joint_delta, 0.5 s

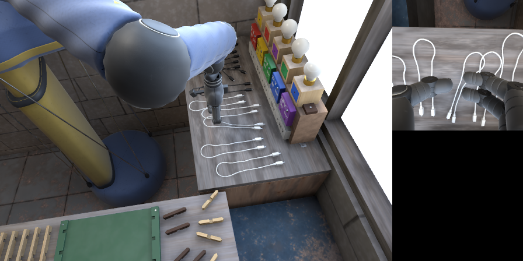R joints 81 67 -116 117 -61 -19 62, 526 -444 883, -1 -1 -100, 29 96 -1, 15, tips 0 -19 158, 15 18 160, -15 18 160. Torso joints 905. Camera 297 -1047 1683, 14 57 -81, 93 -36 -10

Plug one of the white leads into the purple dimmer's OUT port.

R443466504465550472568501t500500500
